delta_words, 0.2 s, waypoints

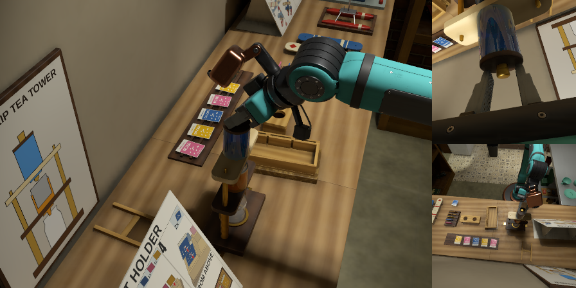R 40 590 735, -56 74 38, -55 1 -83, 32. Base. Camera 918, 0 67 74, 100 0 0

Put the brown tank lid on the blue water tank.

R right 5 up 3 near 3 B500500500
